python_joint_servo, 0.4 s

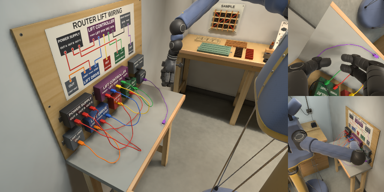R joints 98 57 -125 122 -53 -17 25, 634 -310 135, 18 10 -98, -55 83 -2, 24, tips 0 -24 158, 15 22 160, -15 23 160. Torso joints 868. Base. Camera 331 683 768, 33 -74 -58, -91 -41 0
arm.servo_j([1.715, 0.994, -2.176, 2.130, -0.926, -0.296, 0.439])
arm.gripper.move(0.024)
arm.move_thumb(0.000, -0.024, 0.158)
arm.move_index(0.015, 0.022, 0.160)
arm.move_middle(-0.015, 0.023, 0.160)
torso.move(0.868)
base.move(0.000, 0.000, 0.000)

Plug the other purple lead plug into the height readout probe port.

arm.servo_j([1.714, 0.961, -2.190, 2.206, -0.909, -0.287, 0.233])
arm.move_index(0.015, 0.023, 0.160)
torso.move(0.866)
base.move(0.000, 0.000, 0.001)
